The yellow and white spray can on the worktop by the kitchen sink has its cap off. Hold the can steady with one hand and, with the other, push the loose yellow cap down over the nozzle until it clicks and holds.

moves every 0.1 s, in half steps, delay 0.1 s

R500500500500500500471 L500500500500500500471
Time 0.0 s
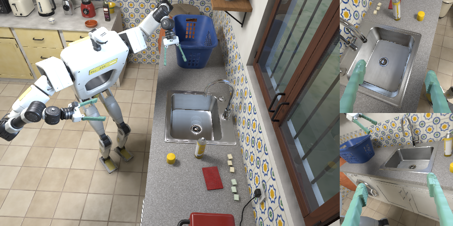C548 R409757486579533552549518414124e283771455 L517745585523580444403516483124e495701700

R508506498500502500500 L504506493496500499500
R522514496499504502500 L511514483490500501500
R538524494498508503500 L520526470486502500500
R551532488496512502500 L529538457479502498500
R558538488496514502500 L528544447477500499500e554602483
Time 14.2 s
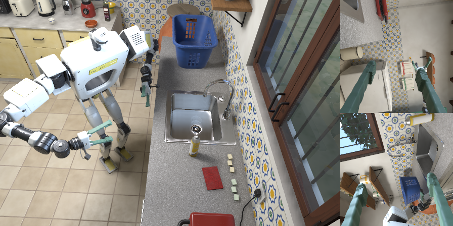C548 R430758449583509555490600499124e293745443 L466811561507494400473404504085e469788708

L499546581514470519500
L494548580515470517500
L490552580516470516500
L482556577516470516500
L474556574516470516500
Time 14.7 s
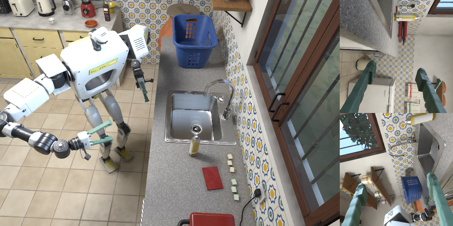C548 R430758449583508555490600500124e293745443 L465824583534511407492401485085e451774719

L471548562512472515500
L469540547508476513500
L474530528503482509500
L480520516503490507500
R502500501 L490510508502494504500
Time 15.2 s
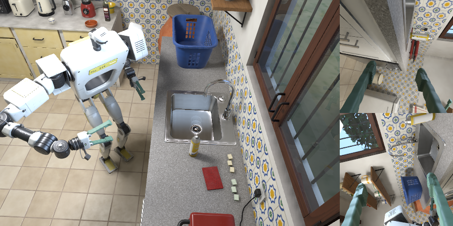C548 R430758449583508555490600500124e293745443 L457835597551523417507403477085e429769721

L496504502
hold
hold
L509492487494504498500
L518482473489508495500
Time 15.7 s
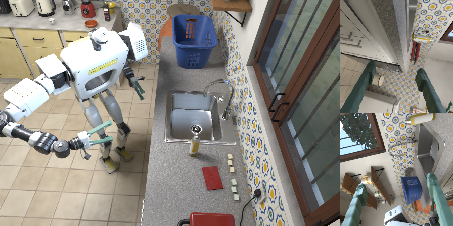C548 R430758449583508555490600500124e293745443 L456836597552524418509403477085e426769720

L527470460486512493500
L533460447481516489500
L538450436477520487500
L538442429476522486500
L536434428474522485500
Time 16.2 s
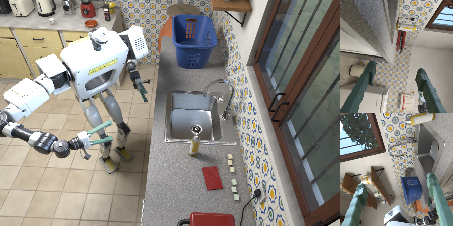C548 R430758449583508555490600500124e293745443 L465825583540504409497400495085e438777718

L533430428475522483500
L529426428476524482500
L527424431477524480500
L523420433478522478500
L522418435478522478500
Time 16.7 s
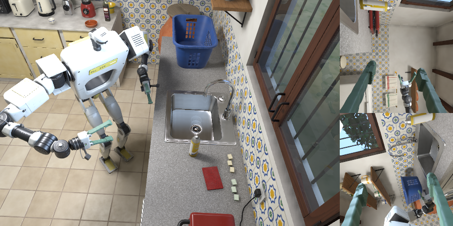C548 R430758449583508555490600500124e293745443 L472807565521479404484403518085e457790710

L518414437480522477500
L515412438481520475500
L513408441482518473500
L509406446482518473500
L504404450483516472500
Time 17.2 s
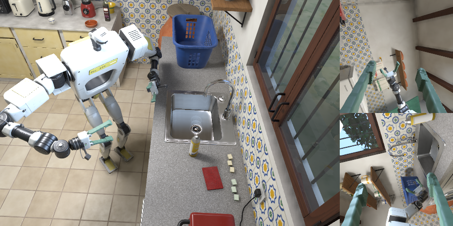C548 R431758449583508555490600500124e293745443 L477782547495458409468415541085e476800694

L501404452484514470500
L496402456484514470500
L491400460484512470500
L486400464485510468500
L480400469488510468500
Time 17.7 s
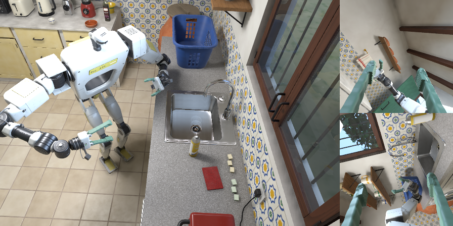C548 R431758449583508555490600500124e293745443 L476752533467448421452437561085e495804674

L475402476489510466500
L470406480487508465500
L468410483487506465500
L466416489490506464500
L465424496493504464500
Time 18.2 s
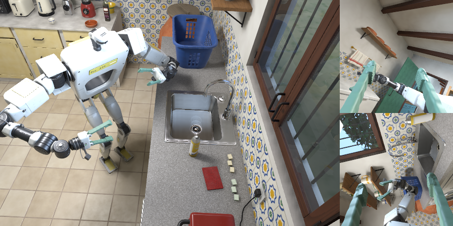C548 R431758449583508555490600500124e293745443 L469728527447453430442460571085e513797653

L466432501493500464500
L468440505493498464500
L471448507496496463500
L478456507497492462500
L486462510498490463500
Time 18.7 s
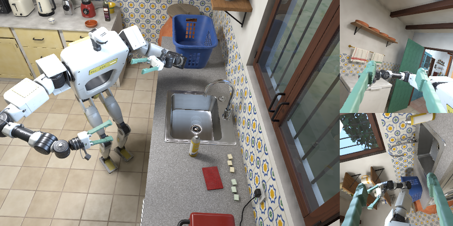C548 R431758449583508555490600500124e293745443 L459708528432472432432490572085e527779640

L494470516499488466500
L503478517501486467500
L517484518501482467500
L527486521501478469500
L538490526503476473500
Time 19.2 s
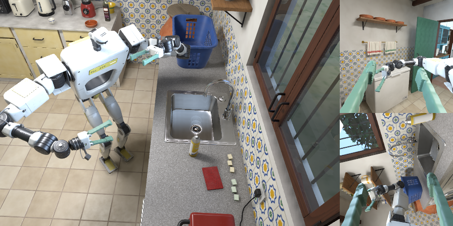C548 R430758449583508555490600500124e293745443 L460702532437494423423515562085e533758643

L548492529505474474500e493436568
L559494534504472476500
L565496539504470479500
L571496545505468482500
L578496549505466482500
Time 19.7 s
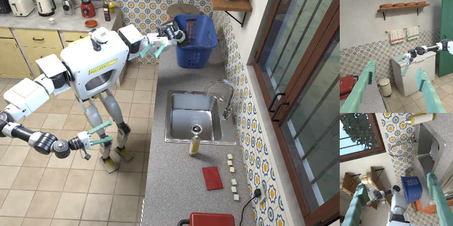C548 R430758449583508555490600500124e293745443 L476700541460509409414532540085e531743663

L580494556506466484500
L577492561506466487500
L568492560504468491500
L557492555503472492500e419458595
L554492556503474492500e421466579
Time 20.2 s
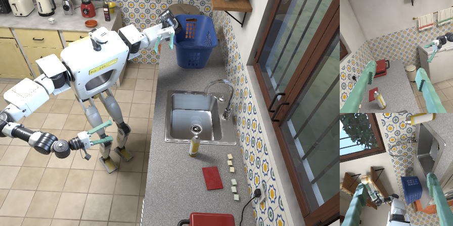C548 R431758449583508555490600500124e293745443 L497698556492516402410542514085e515732690

L563486568503472492500e411472575
L568484582504466493500
L563480590506464492500
L556474593504466491500
L550470594504466491500
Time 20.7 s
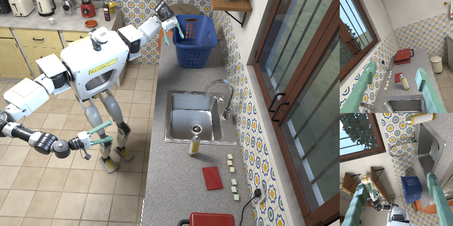C548 R430758449583508555490600500124e293745443 L514693578523518404413549489085e491725711

L548468594504466491500
L539462596505468489500
L529458594505470489500
L518458582503474488500
L510462564502478489500
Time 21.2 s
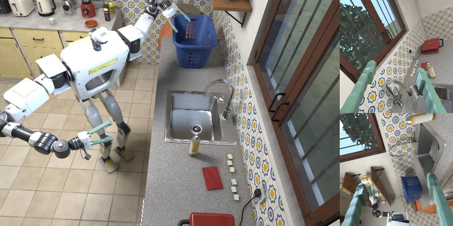C548 R430758449583508555490600500124e293745443 L525683604552517416426558466085e469722721

L508472546502484494500
L506482528502490497500
L506490513
L502498504
hold
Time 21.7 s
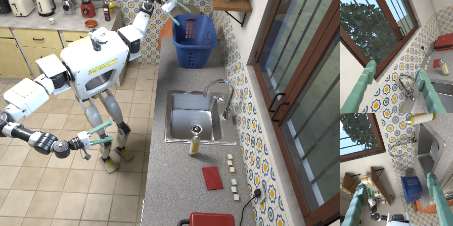C548 R430758449583508555490600500124e293745443 L527677613561516422432562460085e459718723

hold
hold
R500506500 L501506498
R501516498e501520498 L502514497e504514498
R501526498e501536498 L504524498e503524495
R500532500e499546497 L501530498e502532494
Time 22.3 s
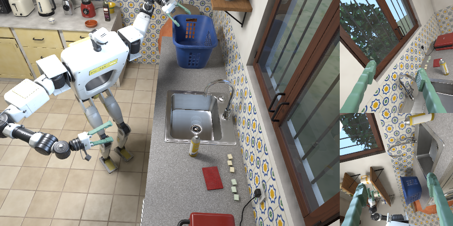C548 R431761449583508555490599500124e293747443 L527680613561516422432562460085e460720723

R500534500501500498500e499548497 L500534500e502538494
R500542500e499552497 L500542500e503544495
R500548500500500500500e501552498 L500548500e505548496
R500540500e501544498 L500540500e502540497
R502530501e499536497 L500530500e501530496
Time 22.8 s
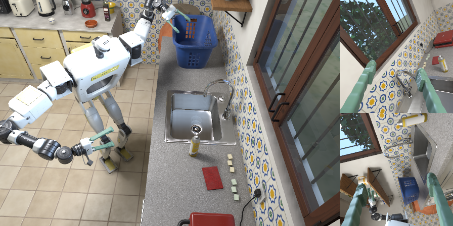C548 R431772449583508555490600501124e293760443 L527691612561516422432562460085e461732722

R500528500e499536497 L500530500502500501500e501530496
R500536500e499542497 L499536502e501538496
R500540500e498546499 L499540502e501544496
R500542500e500550500 L500544500e502546497
R500540500e500546500 L500540500e501542498
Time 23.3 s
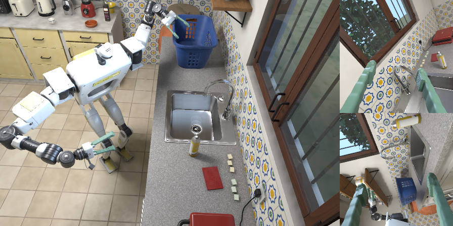C548 R431782449583508555490600500124e293772442 L527701612561516422432562460085e461743721

R500534500e501538498 L500534500e499536497
R500536500e501538498 L500536500e499538497
R500538500e501540498 L500538500e502540497
R500534500e501538498 L501534498e501536496
R500538500e499540497 L501538498e501540496
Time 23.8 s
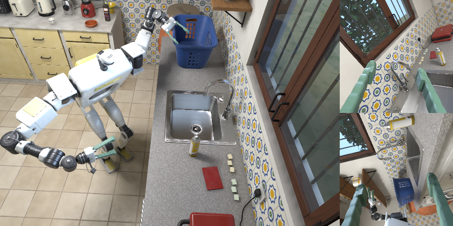C548 R431793449583508555490600500124e293784442 L527712613561516422432562460085e461754720

R500542500e501546498 L500542500e501546496
R500544500e501548498 L500544500e501548496
R500544500e501546498 L500544500e501548496
R500544500e501546498 L500544500e501548496
R500544500e501546498 L500544500e501546496
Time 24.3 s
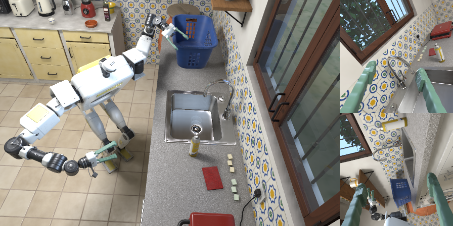C548 R431805449583508555490600500124e293796442 L527724612561516422432562460085e461767719

R500540500e501542498 L500540500e501542496
R500534500e499538497 L500536500e499540494
R500538500e499542497 L500540500e499544494
R501542498e501548498 L500544500e501548496
R500540500e501542498 L500538500e501542496
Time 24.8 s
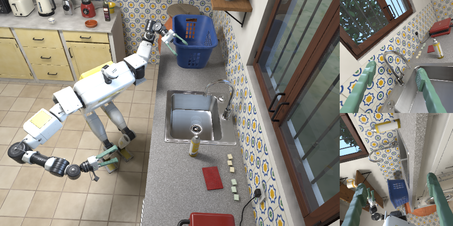C548 R431816449583508555490600500124e293808441 L527735612561516422432562460085e461779717

R500534500e499536497 L500534500e499538494
R500536500e499540497 L500536500e500542493
R500542500e499546497 L500540500e502548494
R500540500e499546497 L500540500e500548493
R499536502e499546497 L499536502e498546492
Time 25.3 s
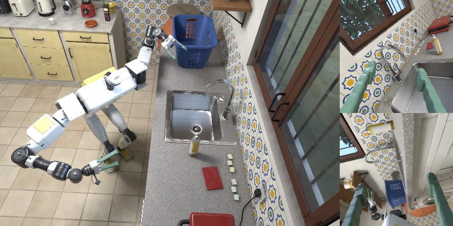C548 R431825449583508555490600500124e293820440 L527745612561516422432562460085e462792716

R499528502e499546497 L498530503e498542492
R500522500e499536497 L499522502498498499500e499532494
R500514500e501524498 L497514501e499520497
Re500512500
hold
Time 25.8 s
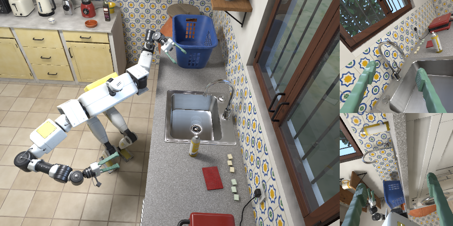C548 R431832449583508555490600500124e292830440 L526752613562515423433562459085e461802714

R500502500
hold
hold
R502518501494500501471 L501500503
R501538503491500503500 L500500507
R501558506487498506500 L499498512
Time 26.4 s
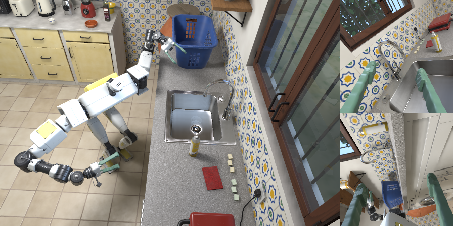C548 R431834449583509554490599499124e292831440 L526752613561515423433562459085e461802714

R501574506481498507500 L499496516
R503590507477500509500 L498494521
R504602508476500511500 L497494522
R504606508476500511500 L498492525
R506606506476500511500 L498492525
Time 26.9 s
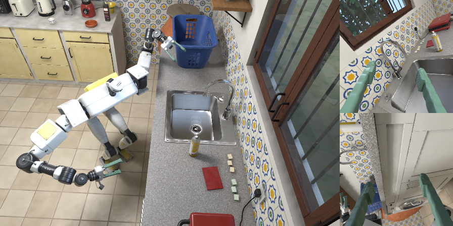C548 R431856451582524552483597481095e294833439 L526751618561515423433562459085e459803714

R507606507475498512500 L498492525e497504501
R509606508475498512500 L498492525e504504501
R509604508474500509500 L499494523e507502500
R509604508474500509500 L499494523e507502500
R510606507476500511500 L498494521
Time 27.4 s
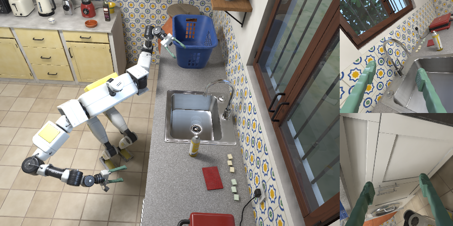C548 R434888453577545544474587457095e300841438 L525748626561515423433562459085e459804714

R511604505475500512500 L500496514
R513604506475500512500 L499498509
R513604506474500509500 L498498506
R514604507474500509500e531538504
R516602506476500511500
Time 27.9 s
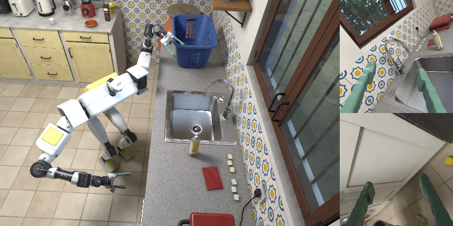C548 R437918455572562533467571438095e308852439 L525747629561515423433562459085e458804714

R518600505476500511500
R517602507476500511500
R520602506474500509500
R521602504474500509500
R523602506473500511500
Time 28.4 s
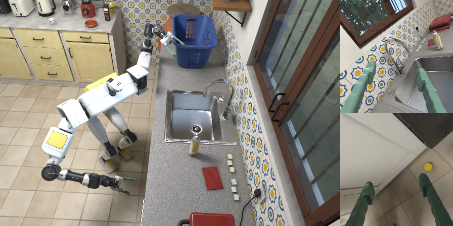C548 R442946457565574518462552424095e319865442 L525747629562516423433562459085e458804714

R523600506473500511500
R524600507474500509500
R526600505474502509500e555546532
R528598504474502509500e562546534
R531596504474500509500
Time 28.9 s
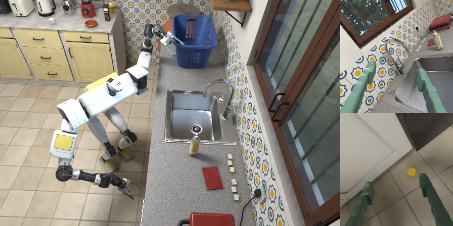C548 R449974458557582500458528414095e333879449 L525747629562516423433562459085e458804714

R533598505474500509500
R534594503476500508500
R528580504478500507500
R525564502481502507500
R519546501487502506500
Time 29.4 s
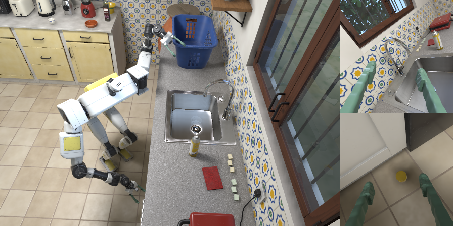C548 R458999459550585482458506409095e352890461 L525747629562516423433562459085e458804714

R513530502491500503500
R506516502 L500500500
hold
R500500500
hold
hold
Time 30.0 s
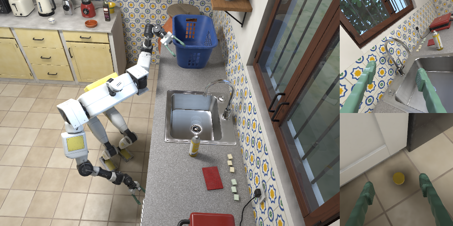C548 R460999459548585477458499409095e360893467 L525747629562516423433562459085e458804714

R500508500e501506498 L501508498e501506498
R499522502e502520494 L502520497e501518496
R498534503502500501500e499534490 L504532498e498530492
R497544501e498544489 L504542498e497542491
R500550500e503548492 L501550498e498550492
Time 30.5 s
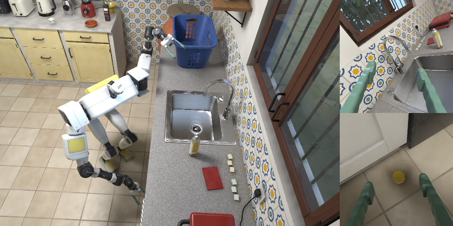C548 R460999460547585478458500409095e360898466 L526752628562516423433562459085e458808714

R500548500e503546492 L500550500502500501500e498548492
R503542499e501544488 L500542500e497542491
R501538498e497546486 L500538500e497540491
R500538500e496546488 L500538500e497542491
R500538500e498544489 L500538500e497542491
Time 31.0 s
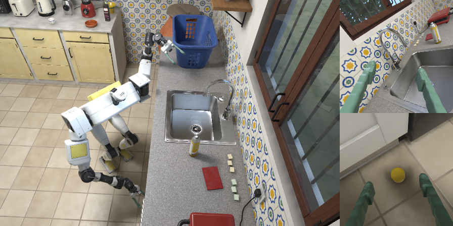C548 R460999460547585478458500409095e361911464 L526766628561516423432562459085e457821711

R501538498e498542489 L500538500e496544492
R501538498e499542490 L499538502e496544492
R501538498e501540491 L499540502e496544492
R501536498e500538493 L499536502e496542492
R501534498e500536493 L499534502498500499500e497540493
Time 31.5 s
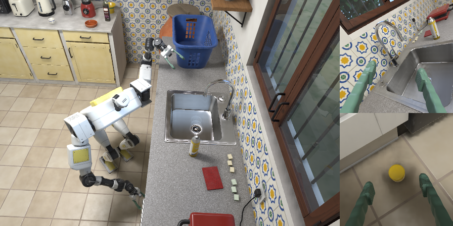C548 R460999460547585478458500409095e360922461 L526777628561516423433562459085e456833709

R501534498e502536494 L497536501e496542495
R501534498e502534497 L499538502e494540494
R500532500498500499500e501530496 L498532503e494532494
R500524500e499524494 L498522503e495522497
R500510500 L499512502e492510497
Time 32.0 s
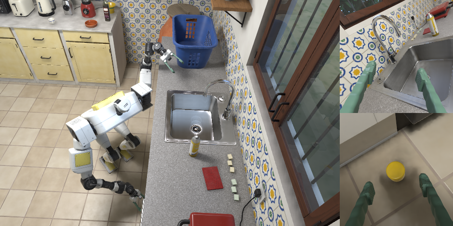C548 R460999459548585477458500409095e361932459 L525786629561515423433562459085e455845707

R500502500 Le496502499
hold
hold
hold
R508514496499500497500
R517526492499500494500
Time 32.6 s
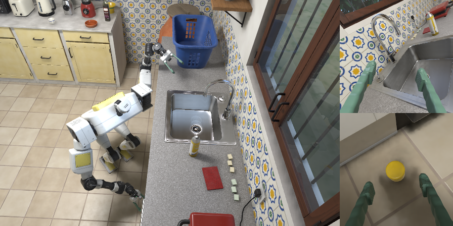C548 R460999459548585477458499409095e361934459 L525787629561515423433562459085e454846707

R523538491497500493500
R528544487497500491485
R531546487495500489500
R531542487493502488500
R528536487495502489500 L500500500
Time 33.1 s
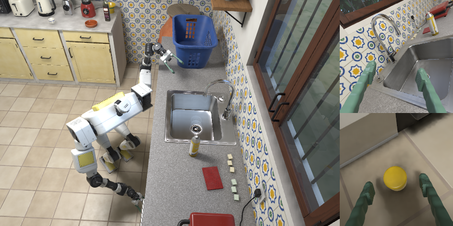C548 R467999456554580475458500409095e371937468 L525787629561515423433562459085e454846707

R524530489497502491500
R516522494496500492500
R509514497496500495500
R505506496
hold
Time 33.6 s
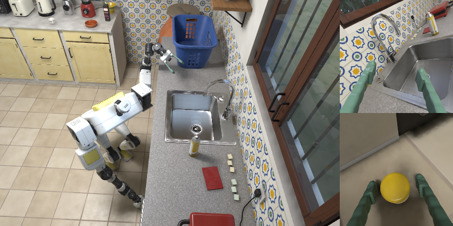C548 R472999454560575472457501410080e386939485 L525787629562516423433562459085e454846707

hold
R502500501500500500468
hold
R500500500
hold
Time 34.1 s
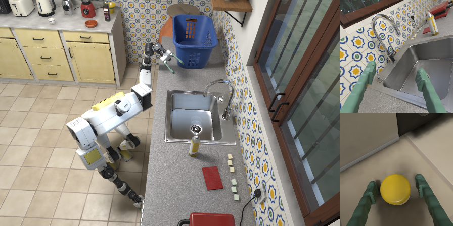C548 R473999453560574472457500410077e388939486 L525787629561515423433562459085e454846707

hold
hold
hold
hold
R500490500
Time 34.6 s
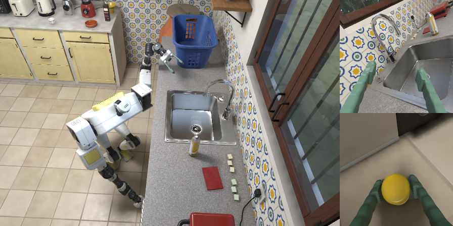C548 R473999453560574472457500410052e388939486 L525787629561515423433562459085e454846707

R499478502
R493466500
R489460502 L500500500
R481454504
R473446508
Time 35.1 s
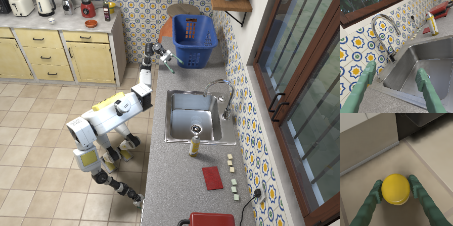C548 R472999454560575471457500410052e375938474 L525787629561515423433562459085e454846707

R464440510
R454438515
R446440517
R447446515
R451454513
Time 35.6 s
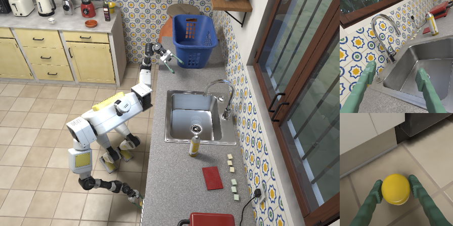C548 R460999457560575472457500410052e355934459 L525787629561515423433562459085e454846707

R459466511
R470478509
R484490506
hold
hold
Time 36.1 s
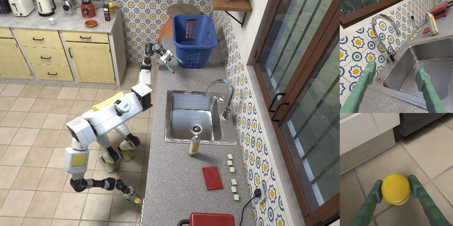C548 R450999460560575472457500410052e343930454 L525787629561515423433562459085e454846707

hold
hold
R501496498 L500498500
R500492500e498496503 L500492500e499492502
R500486500e494490506 L500484500e497484501
R500478500e494486506 L499478502e496478502
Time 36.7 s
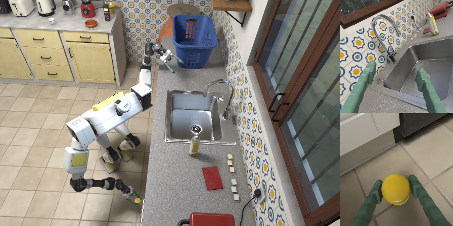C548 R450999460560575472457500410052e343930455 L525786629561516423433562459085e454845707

R500472500e495480504 L499472502e498472503
R500466500e494472506 L499466502e499466504
R501458498e493466507 L497460501e498460506
R501452498e492462504 L497454501e496454507
R500448500e491460503 L499448502e496450507
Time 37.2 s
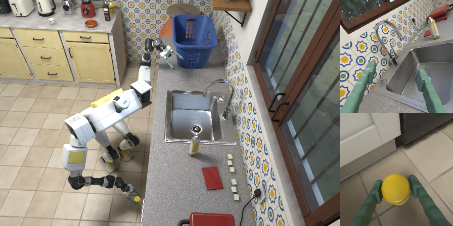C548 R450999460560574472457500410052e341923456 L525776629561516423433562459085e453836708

R500452500498500499500e494460506 L502452501e497452508
R500456500e497458508 L499456502e499458509
R503458499e499458509 L499460502e501460510
R503460499e499458509 L499460502e501462510
R500460500e497458508 L500460500e499462509
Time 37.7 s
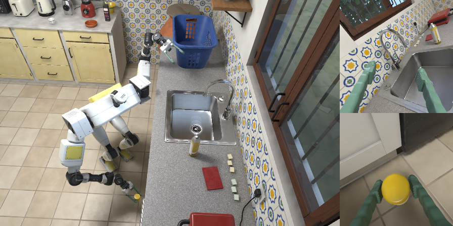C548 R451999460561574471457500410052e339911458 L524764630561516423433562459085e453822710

R498460499e497458508 L500462500e499462509
R500460500e499456509 L500460500e501462510
R502458501e499456509 L500458500498500499500e501458510
R500460500e501456510 L500460500e499460509
R501462498e501456510 L500462500e501460510
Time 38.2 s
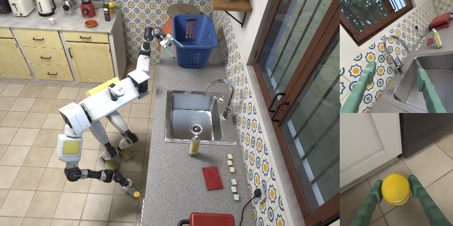C548 R451996459561574471457500410052e339899460 L524752630561515423433562459085e452810713

R501458498e501456510 L500460500e501456510
R500458500e501454510 L500460500e501456510
R500458500e501454510 L500458500e501454510
R500460500e502454508 L500458500e501456510
R500462500e502456508 L500462500e499458509
